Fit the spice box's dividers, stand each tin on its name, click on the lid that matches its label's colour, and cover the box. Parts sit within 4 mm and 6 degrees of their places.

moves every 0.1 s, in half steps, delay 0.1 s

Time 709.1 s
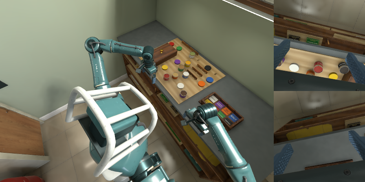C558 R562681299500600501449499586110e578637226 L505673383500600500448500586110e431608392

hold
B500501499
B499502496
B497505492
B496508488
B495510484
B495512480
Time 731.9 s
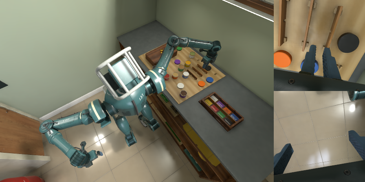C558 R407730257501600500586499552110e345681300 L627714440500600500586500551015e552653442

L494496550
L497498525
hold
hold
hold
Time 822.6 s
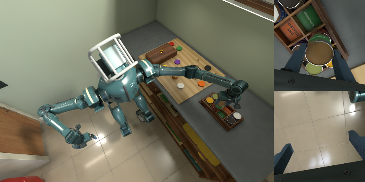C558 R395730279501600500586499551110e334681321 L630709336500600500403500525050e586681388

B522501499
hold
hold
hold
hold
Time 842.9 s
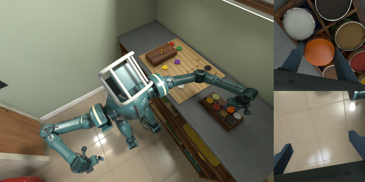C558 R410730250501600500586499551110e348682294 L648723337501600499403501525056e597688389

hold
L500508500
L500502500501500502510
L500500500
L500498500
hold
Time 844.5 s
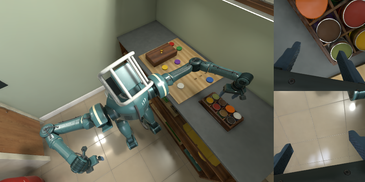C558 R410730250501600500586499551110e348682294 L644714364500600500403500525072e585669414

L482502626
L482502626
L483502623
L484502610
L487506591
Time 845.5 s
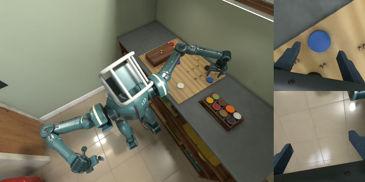C558 R410730250501600500586499551110e348682294 L638718409500600499403501525072e565659431

L502500499
L502504499
L501524502
L501544502
L503552501
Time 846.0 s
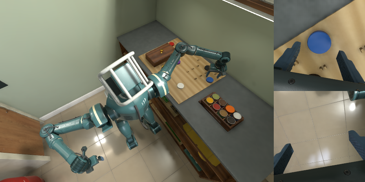C558 R410730250501600500586499551110e348682294 L638723409500600500403500525072e566660430

L503550501
L500538500
L500526500500500500470
L500512500
hold
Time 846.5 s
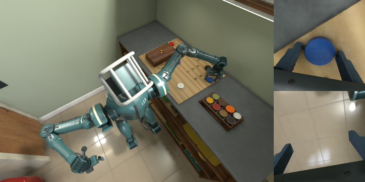C558 R410730250501600500586499551110e348682294 L639732410500600500403500525059e567662430

L500500500
hold
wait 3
L500480500
L500458500
L499442498
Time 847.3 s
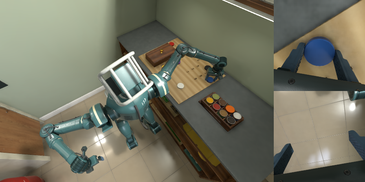C558 R410730250501600500586499551110e348682294 L639729410500600500403500525056e567661430

L500438496
L505444485
L507454469
L514472438
L520484410e544516471
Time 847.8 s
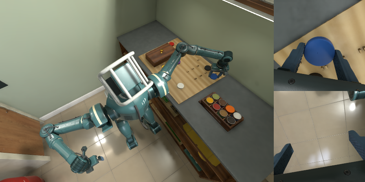C558 R410730250501600500586499551110e348682294 L640715404500600500403500525056e569659428

L525494391
L526498384
L527502379
L527500379
L527500381
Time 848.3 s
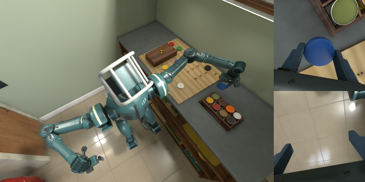C558 R410730250501600500586499551110e348682294 L647713370500600500403500525056e586670413

L527500381
L527502381
L527502381e542556371
L525500386
L523496398
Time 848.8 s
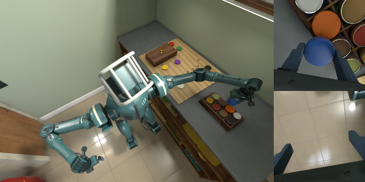C558 R410730250501600500586499551110e348682294 L653714340499600500403499525056e599688380

L519498423
L513498452
L506500478
hold
L503500501
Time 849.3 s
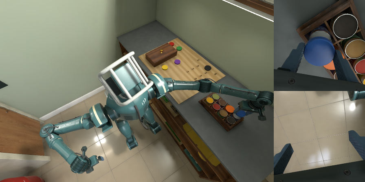C558 R410730250501600500586499551110e348682294 L656714325500600500403500525056e600687367

hold
hold
L498510496492500501500
L497520493484500502500
L498524494484500504500
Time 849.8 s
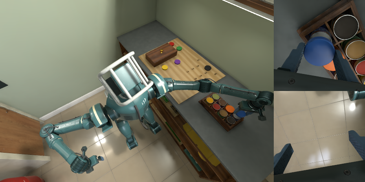C558 R410730250501600500586499551110e348682294 L656715325499600496403500525056e600688369

L498520496489500505500
L500518500494500502500
L500516500
L499510498502500499500
L498504494504500498500
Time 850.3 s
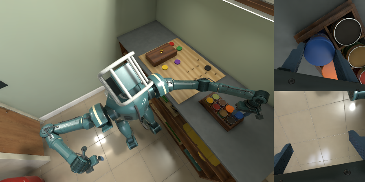C558 R410730250501600500586499551110e348682294 L656721324497599489403500525056e600691372

L498506496512500497500
L499510498519500494500
L500516500516500496500
L500522500
L501516502
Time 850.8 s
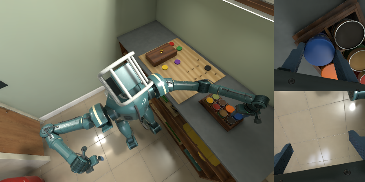C558 R410730250501600500586499551110e348682294 L655723324500600500403500525056e599691369

L501516502
hold
hold
L500508500
L500500500500500500510
hold
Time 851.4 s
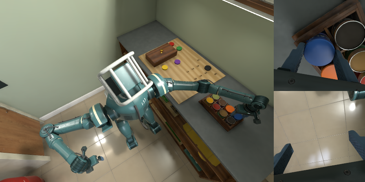C558 R410730250501600500586499551110e348682294 L655723324500600500403500525056e600691369

L500500500
hold
L500496500
L500480504
L499462509500500500506
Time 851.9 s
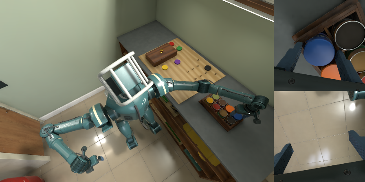C558 R410730250501600500586499551110e348682294 L655722324500600500403500525066e600691369

L498458527
L494466550
L490482586e496488581
L486494616
L486500631
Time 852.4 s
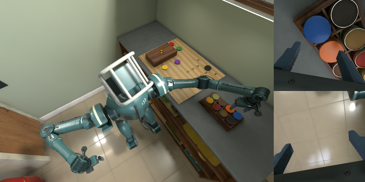C558 R410730250501600500586499551110e348682294 L654714342501600500403501525072e598687386

L485502629
L485500627501502502500
L485498627e443406594
L485500629e440418576
L486502631e439442563
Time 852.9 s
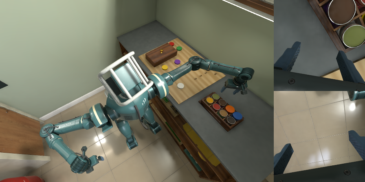C558 R410730250501600500586499551110e348682294 L650714378501600500403501526072e584667415

L486500631
L486500631
L485502629
L486502631
L486500631
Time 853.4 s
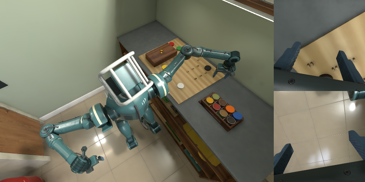C558 R410730250501600500586499551110e348682294 L647714410500600499403501526072e572660426

L486500626
L488502615
L492506596
L494516561
L497524525
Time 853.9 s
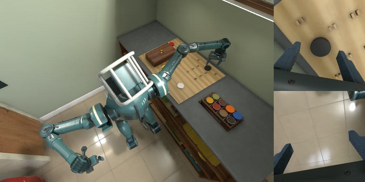C558 R410730250501600500586499551110e348682294 L644715441500600499403501526072e569662429

L500518506
hold
hold
hold
L501522502
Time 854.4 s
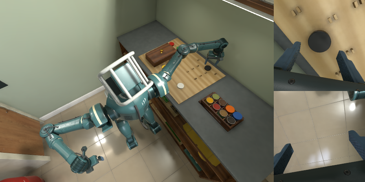C558 R410730250501600500586499551110e348682294 L644718443500600500403500526072e570663429

L501544502
L500554500
L500550500500498500500
L500538500
L502524499500500500470
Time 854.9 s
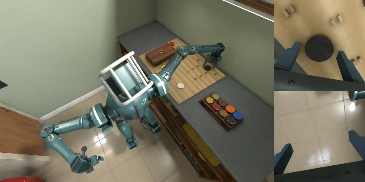C558 R410730250501600500586499551110e348682294 L644731443500600500403500525072e570667429

L500512500
hold
hold
hold
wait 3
L500476500
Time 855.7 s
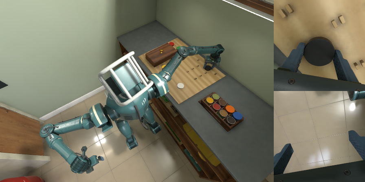C558 R410730250501600500586499551110e348682294 L644732443500600500403500525056e570668429

L500452500
L498438496
L501436491
L499444477
L499458455
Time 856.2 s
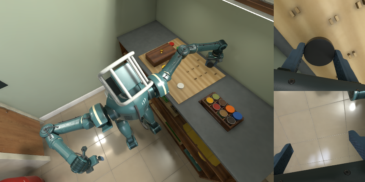C558 R410730250501600500586499551110e348682294 L644717441500600500403500525056e569662429

L500474420
L501490390
L500498373
L501500368
L500500366
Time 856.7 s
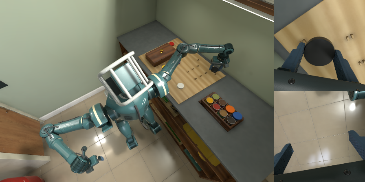C558 R410730250501600500586499551110e348682294 L644713415500600500403500525056e570659427

L498500367
L499500369
L501500368
L502502367
L501502368
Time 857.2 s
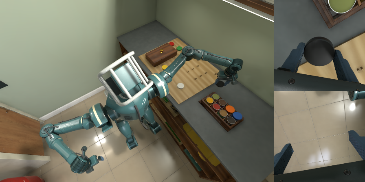C558 R410730250501600500586499551110e348682294 L643713375500600500403500525056e582664417

L501500368
L501500368
L501502370
L502502372e546576378
L501500374e531532386
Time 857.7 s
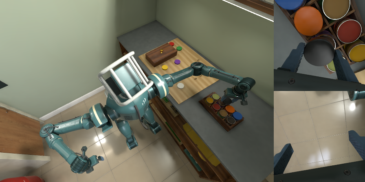C558 R410730250501600500586499551110e348682294 L643714342499600500403500525056e597687391

L499498382e520502401
L501498411e511494426
L501500444
L500500472
hold
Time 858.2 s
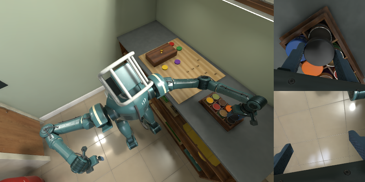C558 R410730250501600500586499551110e348682294 L643714318500600501403500525056e600687372

hold
hold
hold
L501512497492500501500
L500524496484500504500
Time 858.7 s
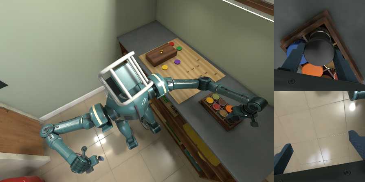C558 R410730250501600500586499551110e348682294 L643715317500600498403501525056e600688373

L498526496484500504500
L499522498488500503500
L499520498
L500518500
L499510498
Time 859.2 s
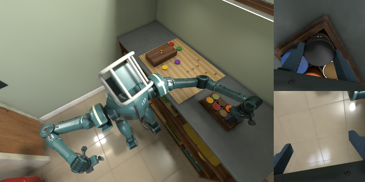C558 R410730250501600500586499551110e348682294 L643721317498599489403500525056e599690378

L498504496502500499500
L500504496512500497500
L499508498520500496500
L500518500516500496500
L501522502
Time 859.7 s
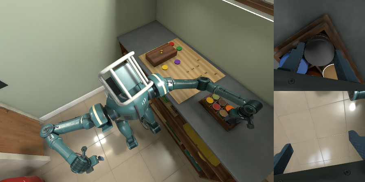C558 R410730250501600500586499551110e348682294 L642723316501600499403501525056e599691374

L501520502
hold
hold
L500510500
L500502500501500502510
L500500500
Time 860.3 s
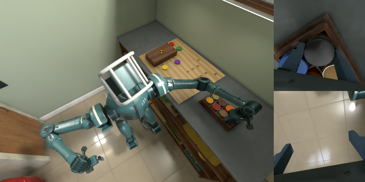C558 R410730250501600500586499551110e348682294 L642723316500600500403500525061e599691374

hold
L500498500
L501496502
L500480504
L497462510500500500506
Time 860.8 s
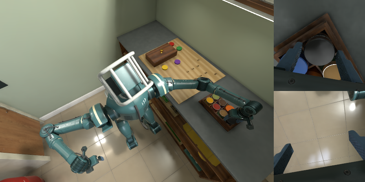C558 R410730250501600500586499551110e348682294 L642720317500600500403500525066e599690374

L490460528
L482466552
L473482587
L464494614
L459500627
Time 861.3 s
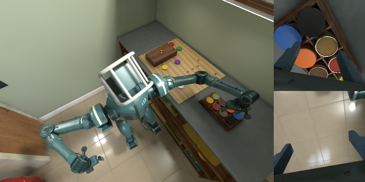C558 R410730250501600500586499551110e348682294 L637714335500600500403500525072e596685393

L457500628500502500500e432408640
L457500628e417406620
L458502629501500502500
L458502629
L459502627
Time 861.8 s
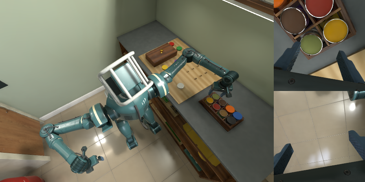C558 R410730250501600500586499551110e348682294 L626714370501600500403501526072e573662425

L459502627
L460502624e405488554
L462502615e415494541
L468506597e431496528
L482516561e459502517
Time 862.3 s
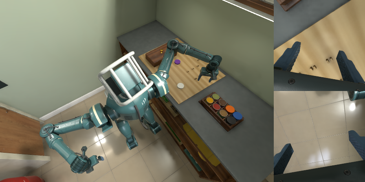C558 R410730250501600500586499551110e348682294 L615715404501600500403501526072e549657439

L492524529
hold
L500504500
hold
hold
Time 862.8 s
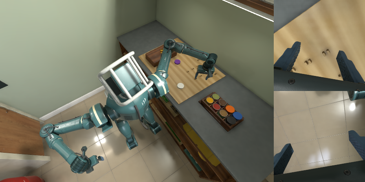C558 R410730250501600500586499551110e348682294 L614718406500600500403500526072e547658440

L500500500 B499500500
B493500500
B482500500
L499500503 B470500500
B459500501
B450500501
